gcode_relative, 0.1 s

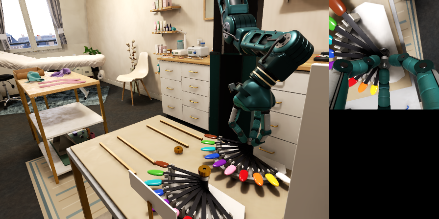R 410 266 85, 0 0 -100, -48 87 0, 17, tips 0 -16 152, 15 9 152, -15 8 153. Base. Camera 942 424 377, -71 -61 -35, -63 77 -6

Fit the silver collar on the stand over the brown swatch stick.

G91 G1 X0.0 Y0.0 Z-1.4 A0.0 B0.0 C0.0 S1.8
